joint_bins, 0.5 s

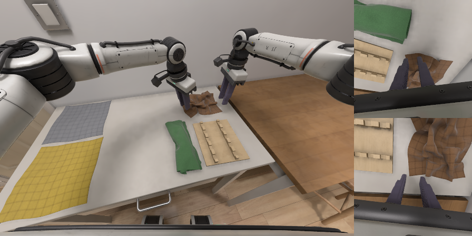R joints 98 23 -104 50 -77 87 -71, 617 -231 880, 0 0 -100, 99 13 0, 36. L joints 97 7 -99 66 98 -71 8, 571 -38 882, 16 -20 -97, 77 63 -1, 24. Torso joints 292. Base. Head 0 48. Camera 149 0 1260, 67 0 -74, 0 -100 0

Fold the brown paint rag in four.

117 122 127 122 125 118 128 60 113 91 126 75 123 129 125 47 128 128 128 128 128 128
